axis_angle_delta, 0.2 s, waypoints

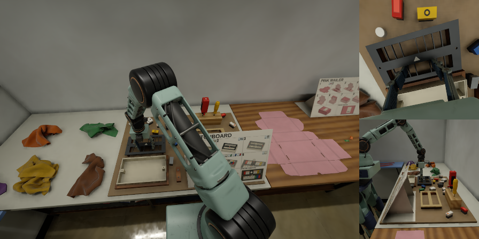R 472 306 50, 0 -1 -100, 0 -100 1, 77. Base. Camera 0 128 780, 69 -5 -73, -8 -100 0

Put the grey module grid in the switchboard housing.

position: 0.0 0.1 0.0; gripper: 6.1
base: 0.0 0.0 0.0
